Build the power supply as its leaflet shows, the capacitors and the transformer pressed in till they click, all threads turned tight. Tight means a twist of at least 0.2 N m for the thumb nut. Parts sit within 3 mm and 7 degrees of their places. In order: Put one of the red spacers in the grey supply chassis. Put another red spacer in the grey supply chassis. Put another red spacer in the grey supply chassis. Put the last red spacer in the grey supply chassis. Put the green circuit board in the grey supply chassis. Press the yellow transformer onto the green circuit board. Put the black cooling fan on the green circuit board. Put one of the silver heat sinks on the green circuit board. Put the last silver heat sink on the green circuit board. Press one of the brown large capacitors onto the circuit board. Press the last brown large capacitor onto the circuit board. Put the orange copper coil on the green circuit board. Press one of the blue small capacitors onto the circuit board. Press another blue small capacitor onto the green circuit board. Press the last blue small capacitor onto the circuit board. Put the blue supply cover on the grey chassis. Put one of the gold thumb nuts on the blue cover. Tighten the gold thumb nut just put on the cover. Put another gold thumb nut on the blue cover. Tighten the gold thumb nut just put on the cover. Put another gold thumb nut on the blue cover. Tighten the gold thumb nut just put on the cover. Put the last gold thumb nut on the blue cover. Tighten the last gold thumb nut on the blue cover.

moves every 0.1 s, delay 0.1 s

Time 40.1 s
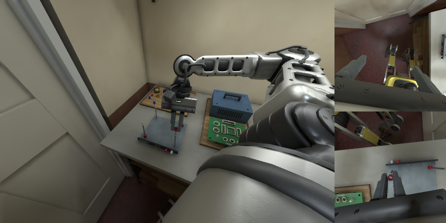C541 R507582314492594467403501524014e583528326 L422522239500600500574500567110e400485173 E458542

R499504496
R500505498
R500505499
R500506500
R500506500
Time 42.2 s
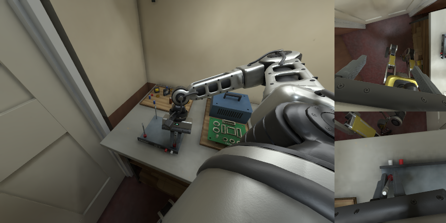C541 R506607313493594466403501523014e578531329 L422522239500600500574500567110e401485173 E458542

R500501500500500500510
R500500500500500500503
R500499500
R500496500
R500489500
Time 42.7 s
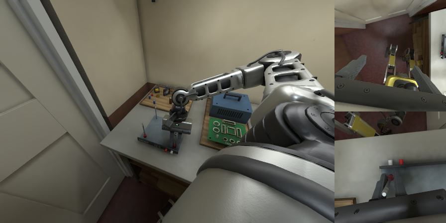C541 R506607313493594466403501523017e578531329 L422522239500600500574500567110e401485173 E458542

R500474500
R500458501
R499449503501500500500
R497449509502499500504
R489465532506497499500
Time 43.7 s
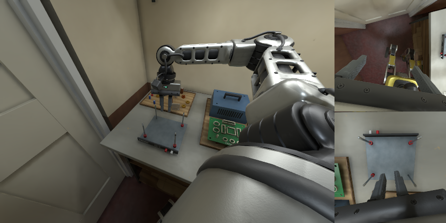C541 R496581345498599487401500513021e569522334 L422522239500600500574500567110e401485173 E458542

R476512572516494499500
R476513572516494499500
R475513572515493500500e457502508
R475513572515493500500e454506506
R476513570515493500500e452510503
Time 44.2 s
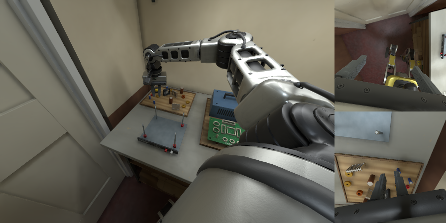C541 R483587382500599512400500501021e547521340 L422522239500600500574500567110e401485173 E458542

R477513566515494501500
R480519556513495501500
R485527543510496501500
R491527526506497500500
R497521511
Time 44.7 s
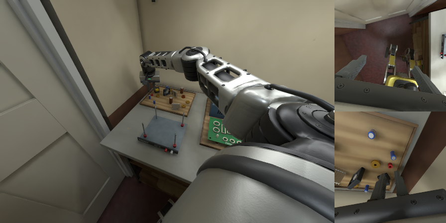C541 R473597411497595532400500492021e522531339 L422522239500600500574500567110e401484173 E458542

R500512502502499500500
hold
R500501501
hold
hold
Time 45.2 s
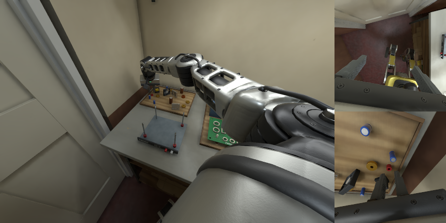C541 R472601412497594534400500491021e518535338 L422522239500600500574500567110e401484173 E458542

R500507500
R500513499
R500513499
R500509500
R500505500
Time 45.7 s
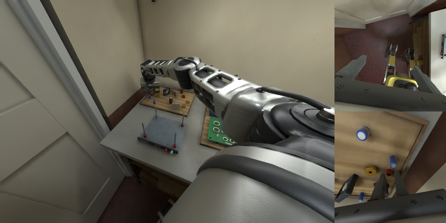C541 R472605412497594534400500491021e517537338 L422522239500600500574500567110e401484173 E458542

R500503500
hold
hold
R499500500500500500489
hold
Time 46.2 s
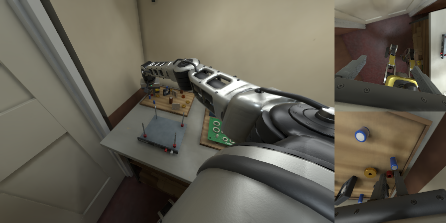C541 R472607412497594534400500491021e516538337 L422522239500600500574500567110e401484173 E458542

hold
hold
R500500500500501500496
R500500500500501500504
R500500500500500500500
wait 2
R500496500
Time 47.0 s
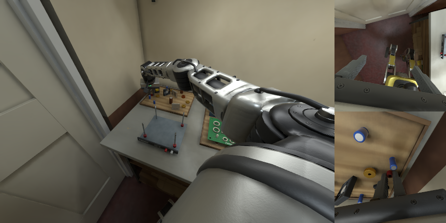C541 R472606412497594534400500491013e516538337 L422522239500600500574500567110e401484173 E458542

R500488500
R500471500
R500455498
R502447490
R505451480500499500500
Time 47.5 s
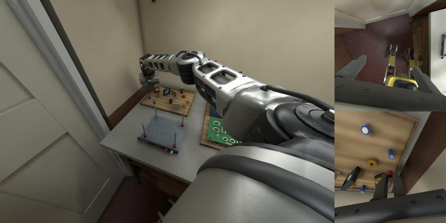C541 R472598412497594534400500491013e520532339 L422522239500600500574500567110e401484173 E458542

R508468468
R509486458499499500500
R510496452499498500500
R512499443499497500500e539489497
R514500434e538491495
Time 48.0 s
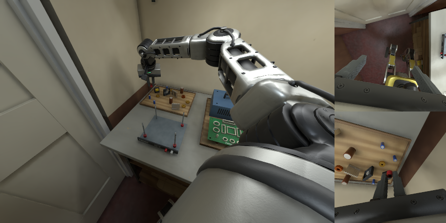C541 R476580394496594534401500489013e541519340 L422522239500600500574500567110e401485173 E458542

R515501430499498499500e535495494
R515501434499497499500e528498494
R511501449
R507501467499499500500
R503501484
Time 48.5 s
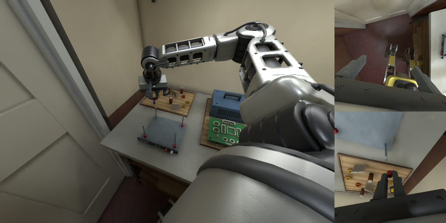C541 R483580363495594534401500485013e557517337 L422522239500600500574500568110e401485173 E458542

hold
hold
hold
R500502500
R500504499
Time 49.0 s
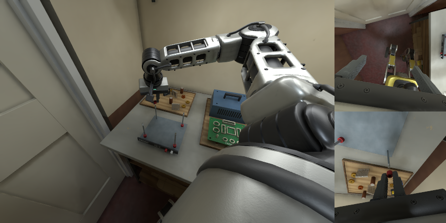C541 R484580357495594533401500484013e558517337 L422522239500600500574500567110e401485173 E458542

R500505498
R499505498
R499506499
R500506500
R501506500
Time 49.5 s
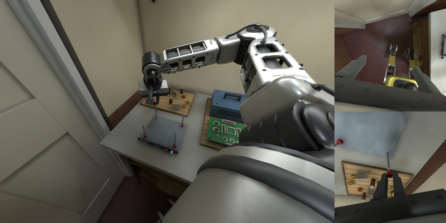C541 R484583356495594533401500484013e558518337 L422522239500600500574500567110e401485173 E458542

R500506500
R500506500
R500505500
R500503500
hold
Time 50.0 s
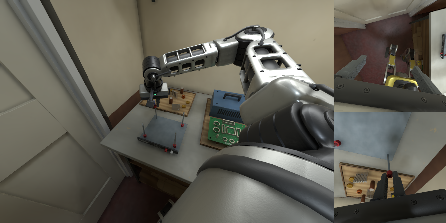C541 R484586357495594533401500484013e557519337 L422522239500600500574500567110e401485173 E458542

hold
R500501500
R500505500
R500510500
R500518500
R500526500
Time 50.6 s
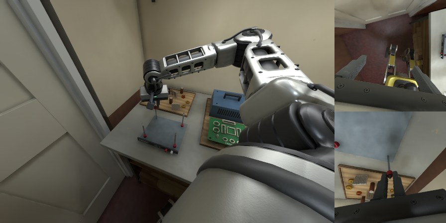C541 R484589357495594534401500484013e557519338 L422522239500600500574500567110e401485173 E458542

R500531500
R500531500e491509503
R500527500e492505502
R500521500e494505502
R500513500
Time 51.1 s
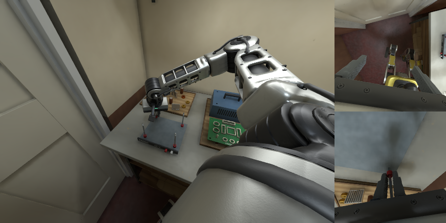C541 R484604357495594534401500484013e553523339 L422522239500600500574500568110e401484173 E458542

R500507500
hold
R500501500500500500510
R500500500500500500504
R500499500
